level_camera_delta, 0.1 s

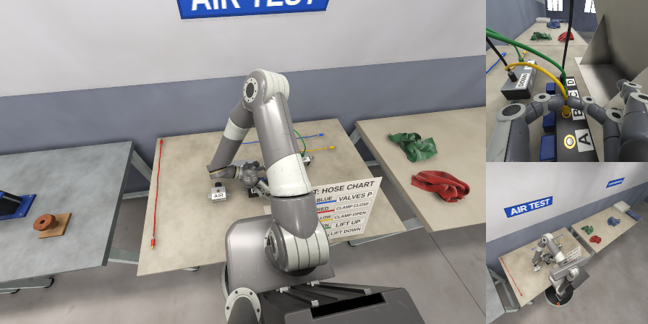R 150 756 389, 93 37 1, 1 0 -100, 2, tips 0 -16 159, 30 98 175, 0 9 161, -30 99 174. Base. Camera 849, 0 84 54, 100 0 0

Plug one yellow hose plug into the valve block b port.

R495502499500499501498t500507496i500510495m500491495r500509495 B500500500
